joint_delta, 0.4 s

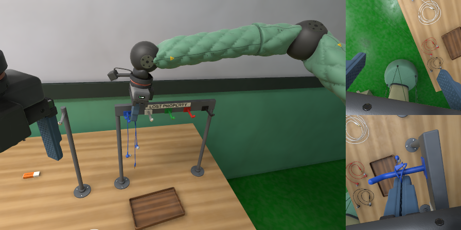R joints 121 36 -125 81 -63 70 -2, 939 -254 380, 14 10 -99, 61 -79 0, 1. L joints 123 33 -105 82 -64 97 -133, 851 162 557, 0 0 -100, 0 -100 0, 110. Torso joints 697. Camera 628 247 774, 27 -80 -54, -92 -38 9

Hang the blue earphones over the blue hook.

R500500500500500500500522
